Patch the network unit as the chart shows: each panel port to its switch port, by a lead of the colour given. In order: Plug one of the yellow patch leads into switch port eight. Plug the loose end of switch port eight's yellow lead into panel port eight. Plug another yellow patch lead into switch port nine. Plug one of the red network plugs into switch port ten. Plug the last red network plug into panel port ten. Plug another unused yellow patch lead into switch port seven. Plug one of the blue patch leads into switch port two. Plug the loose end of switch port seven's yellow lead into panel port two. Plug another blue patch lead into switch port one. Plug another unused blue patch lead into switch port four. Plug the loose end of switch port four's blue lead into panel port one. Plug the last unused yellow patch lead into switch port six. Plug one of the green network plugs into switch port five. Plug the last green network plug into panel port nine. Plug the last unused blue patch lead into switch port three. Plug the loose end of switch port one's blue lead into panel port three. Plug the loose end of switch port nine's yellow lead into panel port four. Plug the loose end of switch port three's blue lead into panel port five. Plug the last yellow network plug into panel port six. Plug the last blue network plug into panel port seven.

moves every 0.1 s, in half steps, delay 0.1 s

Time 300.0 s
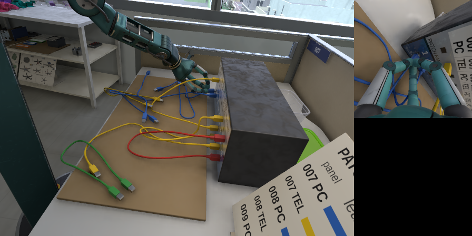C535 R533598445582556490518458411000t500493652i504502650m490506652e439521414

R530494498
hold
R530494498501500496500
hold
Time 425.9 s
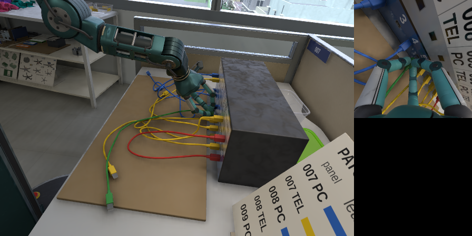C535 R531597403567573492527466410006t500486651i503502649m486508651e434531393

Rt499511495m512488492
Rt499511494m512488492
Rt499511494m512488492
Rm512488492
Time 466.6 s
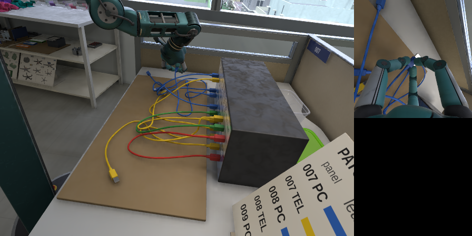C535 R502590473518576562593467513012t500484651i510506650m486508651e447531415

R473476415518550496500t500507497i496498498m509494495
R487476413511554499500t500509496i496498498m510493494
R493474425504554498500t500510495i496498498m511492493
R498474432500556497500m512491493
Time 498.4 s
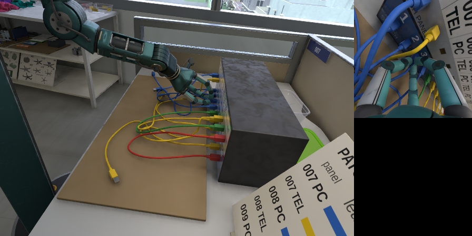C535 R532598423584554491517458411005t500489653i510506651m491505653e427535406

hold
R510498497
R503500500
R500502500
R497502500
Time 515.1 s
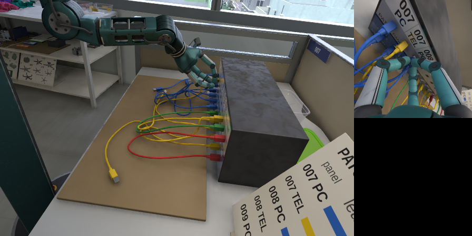C535 R534581423580558489517459410008t500483651i504502650m487508652e425535406

R486508502t500498500i503502501m498501500
R487508500502498501500i502501500m499500499
R489508501502498501500t500500499
R490508503t500502500m501499500
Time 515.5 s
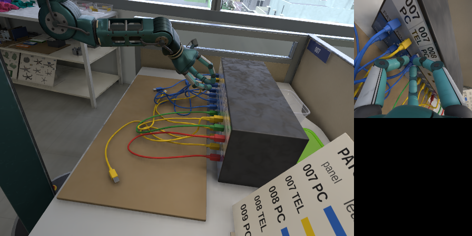C535 R532582423580559490518459411014t500481651i508505651m485509652e423535405

Rt500503500i497498499
Ri496498498
Rt500498501i499500500m499501501
R500502500t500502501i501500500m503498501
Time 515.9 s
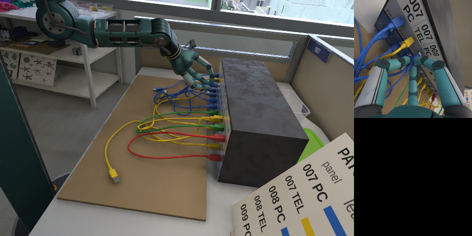C535 R530583424580559490519460410014t500483651i510506652m486508652e422536405

hold
Rt500504501m504498500
Rt500504500m505497500
Rt500505500m505497500
Rt500501500m505497500
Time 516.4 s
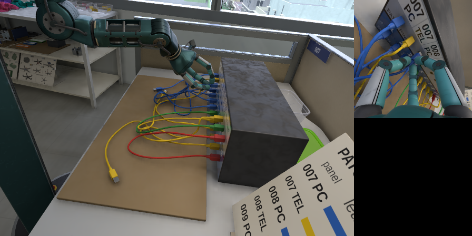C535 R530583424580559490519460411010t500486653i512507652m489506653e422536405

Rt500505498i494497498m506497497
Rt500511495i487493494m513493492
Rt500514493i484491491m516491489
Rm515491490
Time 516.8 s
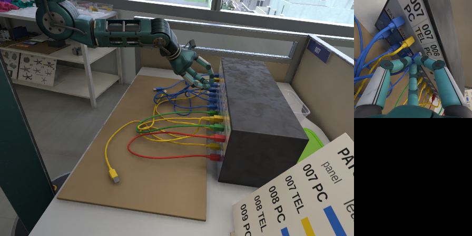C535 R530583424580559490519460410007t500488653i511506652m491505653e422536405

Rt500514493i484491490m516490489
Rt500515492i483490489m518490488
Ri483490489m518489487
Rt500513493i486492491m516491489
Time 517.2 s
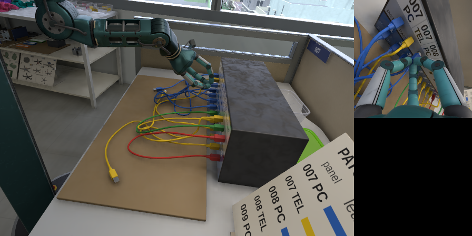C535 R530583424581558490519459411004t500488653i509505651m492505653e422536405

Rt500509496i492495496m510494494
Rt500506497i495497498m507496496
hold
hold
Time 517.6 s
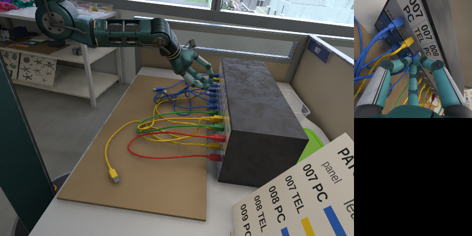C535 R530583424581558490519459411005t500488653i508505651m491505653e422536405

hold
hold
Rt500502498i499500499m503499497
Rt500496499i506503501m496503499
Rt500493500i509505502m492505500
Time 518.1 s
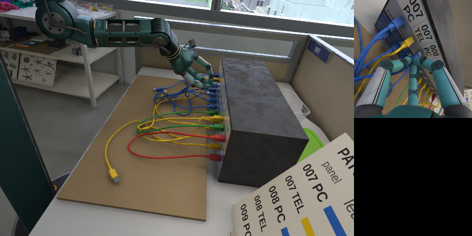C535 R530583424581558490519459411005t500487653i508505651m491505653e422536405

Rt500493500i509505502m492505501
hold
Rt500499500i502501500m498501500
hold
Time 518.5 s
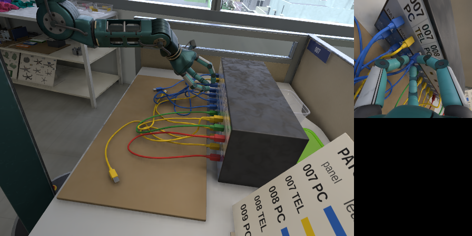C535 R530583424580559490519460410022t500480652i517510653m483510653e422536405

Rt500501500i499500500m501500500
R502502501
R503504500t500504500i496498500m503498500
Rt500505500i495497500m505497500
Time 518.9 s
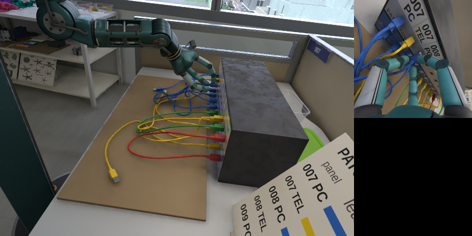C535 R531584424580559490519460410022t500481652i517510653m483510653e422536405

Rt500505500i495497500
Rt500505500i500500499m505497500
Rt500500499m505497500
Rm505497500
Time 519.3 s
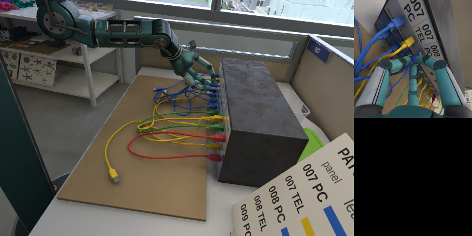C535 R531584424580559490519460410013t500486653i515508653m489506653e423535405

Rt500499500m505497500
Rt500501500i498499500m502499499
Rt500506497i492496496m507496495
hold
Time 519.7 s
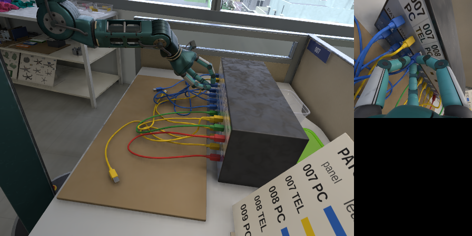C535 R531584424580559490519460410011t500484653i515509653m492505653e423536405

Rt500507497i492495496m507496495
Ri491495496m508495496
Rt500508497i490494495m509495495
Ri489494494m510494494
Rt500509496i488493494m511494493
Rt500510495i487493493m512493492
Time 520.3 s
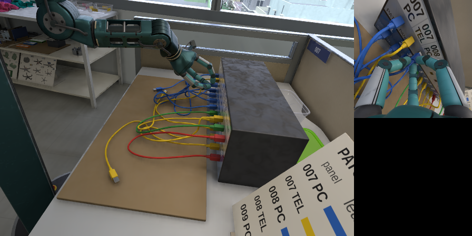C535 R531583424581559490519459410008t500486652i514508652m493504652e422536405

Rt500511495i486492493m513492492
Ri485492492m514492491
Rt500512494i484491491m515491490
Rt500513493i484490490m516491489
hold
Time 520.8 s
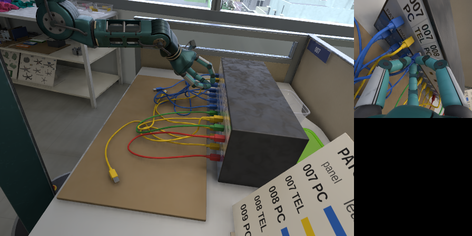C535 R531583424581558490518459411008t500486652i513508652m494504652e422536405

hold
hold
hold
R503500500
R504496498
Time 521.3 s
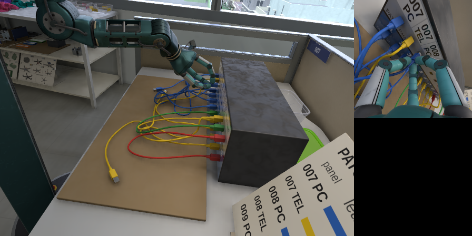C535 R531583423581558490518459411007t500487652i513507651m494504652e422536405

R510496497
R512498497
R515498497
R520498498
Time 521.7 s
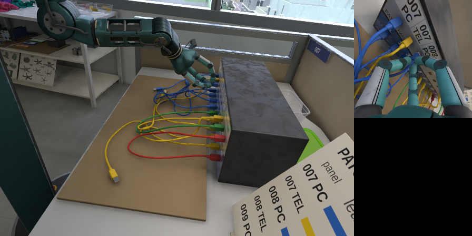C535 R531582423580559490519460411006t500487652i512507651m493504652e423536405

R522496497
R525496497
R525496497
R525496497500500497500
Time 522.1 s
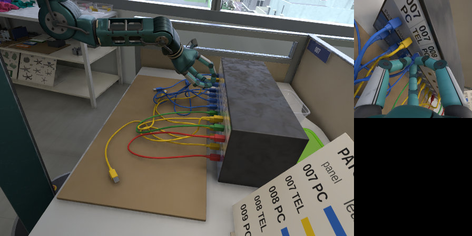C535 R531582423580560491520460411006t500487652i511507650m493504652e424535405

hold
hold
hold
R524498496
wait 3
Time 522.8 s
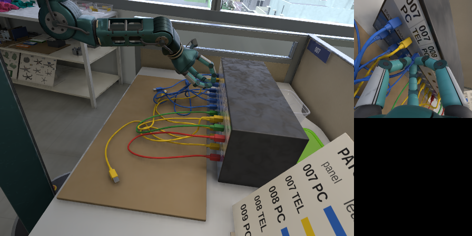C535 R532582423580560491520460411006t500487652i511507650m493504651e424535405

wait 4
R525500497
hold
R524500496
hold
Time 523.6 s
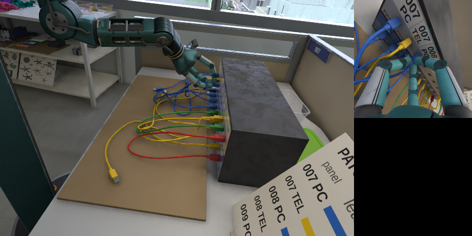C535 R532582423580559491519459411006t500487652i511507650m493504652e425535405

hold
hold
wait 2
R511500499
R506500499
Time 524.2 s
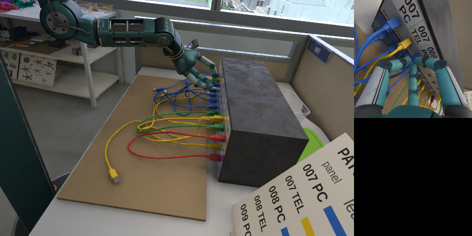C535 R533582423580559491519460411006t500487652i511507650m493504652e425535405

R503500500
R500502500
Rt500509496i489494495m511494493
Rt500501499i497498499m500500498
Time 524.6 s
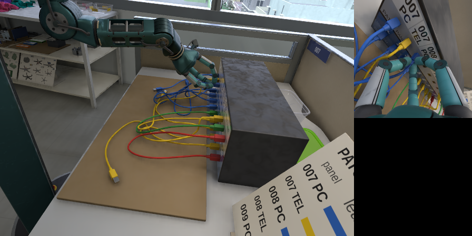C535 R532583423581558490519459411006t500487652i512507651m493504652e424535405

R500500500t500496501i503502502m492504501
Rt500495501i504502502m491505501
Ri505503502m492505502
Ri503501501m496502501
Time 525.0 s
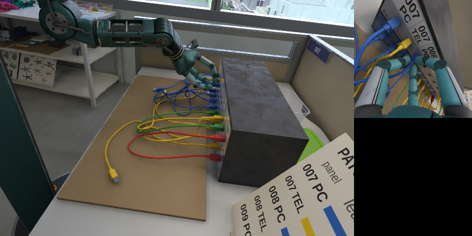C535 R532583423580559490519459411014t500483652i513508652m488507652e424535405

R497500500m499500500
R493496502t500498500i502501500m498501500
R485490503
R478480503
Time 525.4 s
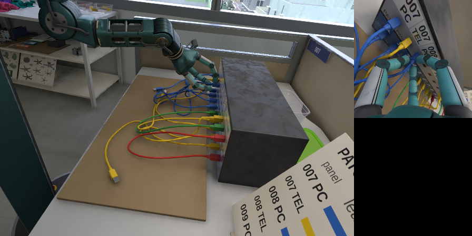C535 R532582423580559490519459411021t500481653i516509653m484509653e423535405

R472460503
R469446504
R478452503
R488466503
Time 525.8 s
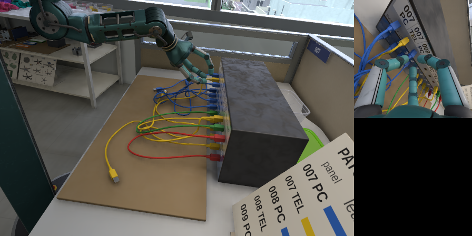C535 R526575424580559490519459411024t500480653i518510653m482510653e418535405

R497480500
R500492500
hold
hold
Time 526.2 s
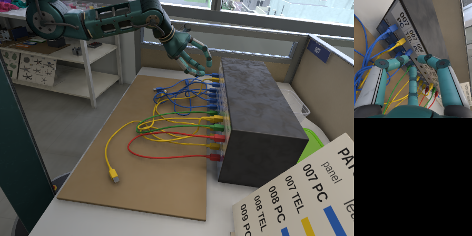C535 R524570424580559490519459411024t500480653i518510653m482510653e416535404

hold
R486504482502504501500
R471510459503508505500
R451516436505514509500
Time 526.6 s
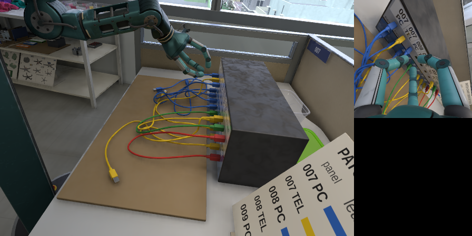C535 R522570421580560489518460410024t500480653i518510653m482510653e415535404

R437520422507518511500
R427522415507522511500
R429522413506524512500
R430522414504526511500
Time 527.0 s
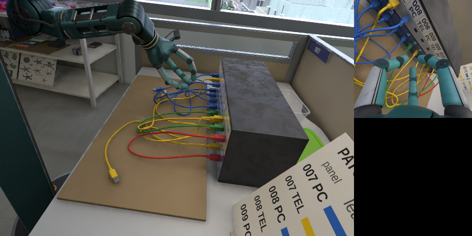C535 R509575404573566482508466406024t500480653i518510653m482510653e404534407

R429524416504528511500
R426524416504530511500
R426524416503532512500
R427524415501532511500
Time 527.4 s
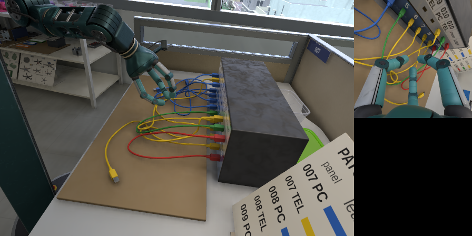C535 R493580386563573472492470405024t500480653i518510653m482510653e398532416

R427526415501532511500
R426526416501532511500
R426526416503534510500
R427524415503534510500
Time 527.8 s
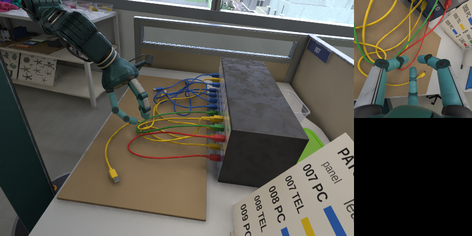C535 R477585368549578461472471408024t500480653i518510653m482510653e402531426

R428524417501532508500
R438520430502526507500
R450514448501520506500
R468508467499512504500
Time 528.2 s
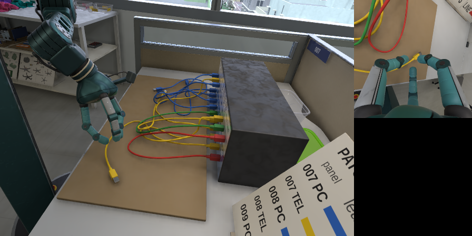C535 R463590352537580454455472415024t500480653i518510653m482510653e413532427

R482504481500506503500
R492502491
hold
hold
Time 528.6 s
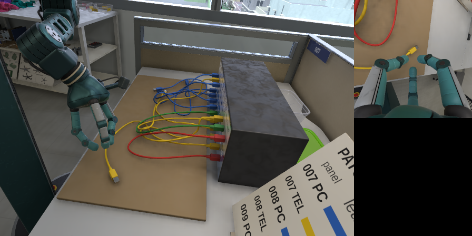C535 R459591348534581452452471417024t500480653i518510653m482510653e415533425

hold
R516524480497504500500
R531548458497508500500
R528554458500506500500
R519548469
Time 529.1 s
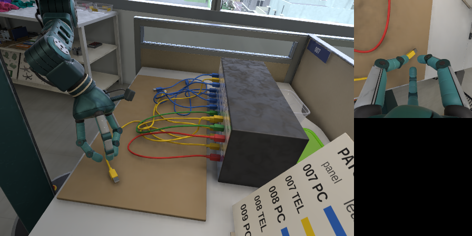C535 R463597343532581450450470419024t500480653i518510653m482510653e415534420

R511542483
R506534492
R501520498
Rt500502501i497498500m503498500
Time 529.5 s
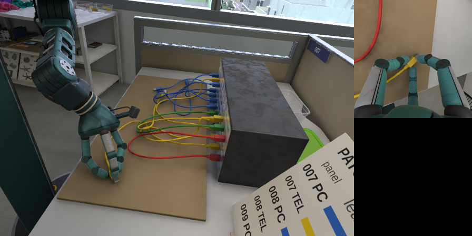C535 R466604339532580450449470419023t500481652i518510653m483510652e417535414

Rt500504501i495497500m504498500
hold
Ri495497499m501500500
Rt500499500i495497500
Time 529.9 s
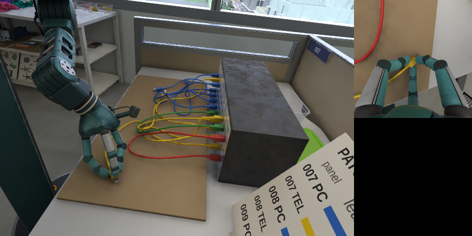C535 R466605340533580451449471419016t500484653i513508653m485509653e417535414

Ri495497500
Ri495497500
R498508496i498499499
Rt500505498i493496496m507496497
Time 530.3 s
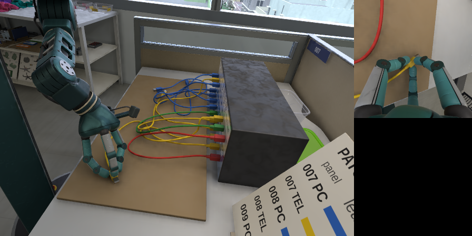C535 R466605340533580450449471419014t500483652i510506653m485509653e417535414

Ri492495495
Rt500505498
hold
R497510500
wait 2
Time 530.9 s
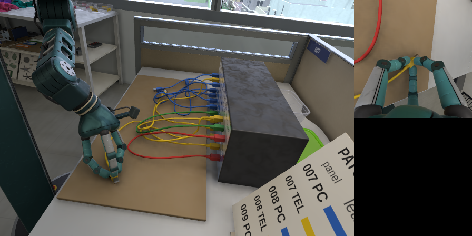C535 R466605339533580450449470419011t500484652i509505652m486508652e417535414

hold
R498504499
R498496499
R498488499
R500484500t500506497m507496496
R500480500500500500500t500507497i498499499m509495495
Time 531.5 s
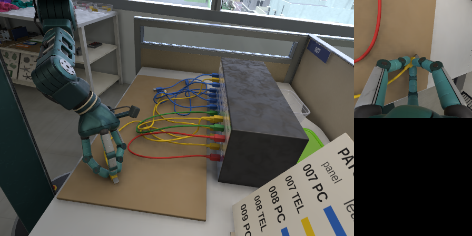C535 R466604339532581450449470419008t500484652i505503650m486508652e417535414

R500478503t500508496m510494494
R500476503498498499500i498499499m510493494
R501472506497496498500m510493494
R503464515494494495500m509493495
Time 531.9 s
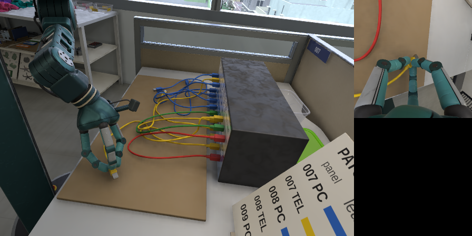C535 R466599339533580450450470419007t500485651i504502650m487508652e417535415

R505458527489490491500m509492495
R510454546486482489500i499499500m509492495
R516452564484474488500m509492495
R527452582487470490500t499509496m510491493
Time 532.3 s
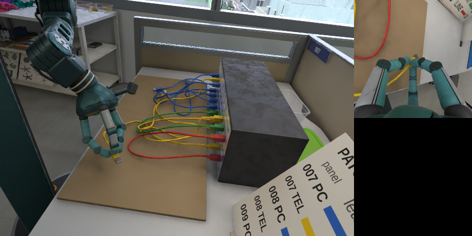C535 R467590345541575448455467417007t500485651i504502650m487508652e414533423

R535452594494468495500t499510495i497498498m511490492
R539454599498466499500t499509496i499499499m509490493
R540458601501464498500t499510496i498499499m511489493
R549466600501462498500t499511495i496498498m512488492
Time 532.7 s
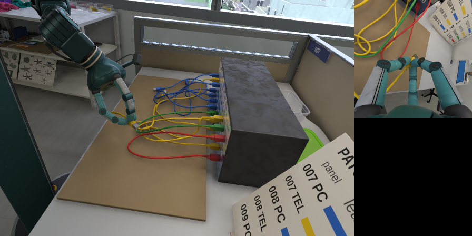C535 R474580365556570455473464411006t500485651i504502650m487508651e405530432

R557476599501462498500t499512494m513488491
R564484596501464498500t499512494m513487491
R569490593501466498500t499512494m513487491
R576496588501468498500t499512494i497498498m513487491
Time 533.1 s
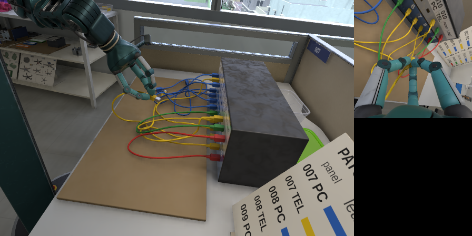C535 R486574387566570472498464407006t500485652i503502650m487507651e393529424

R582502583501470498500t499512494m512487491
R593506576501474498500t499512494i498499499m512487491
R600508566501480498500t499512494m512487491
R610506548503486500500t499512494m512486491
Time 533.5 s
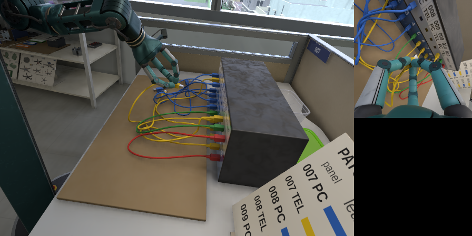C535 R503574405571569486517464408006t500485652i503502650m487507651e400533408

R612506530502492501500t499512494m512486491
R590518512t499512494i499499500m512486491
R562530503t499512494m512486491
R532528498t499512494m512486491
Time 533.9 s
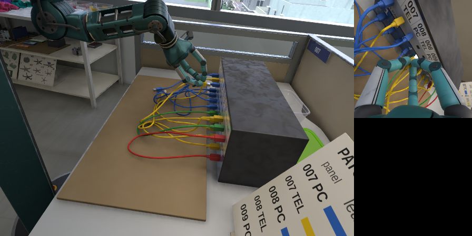C535 R524576413571569491523464410006t500485652i503502650m487507652e421536405

R515518497t499512494i499500500m512486491
Rt499510495i501500500m510488492
R503502500t499508496i501501500m508490494
Rt499509495m509489493
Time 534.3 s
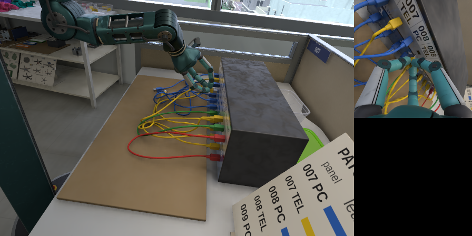C535 R529580413572569491524464410006t500485652i504502651m487508651e426535405

Rt499509495m509489493
Rt499509495m509489493
Rt499509496m509489494
Rt499509496m509489494
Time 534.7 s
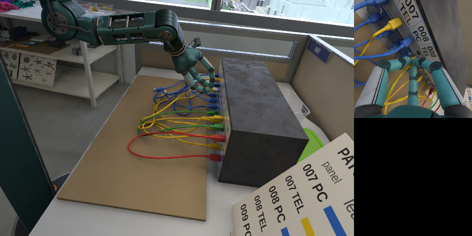C535 R529580413572569491524465410007t500485651i505503651m487508651e426535405

Rt499509496m509489494
Rt499509496m509489493
Rt499509496m509489493
Rt499509496m509489493
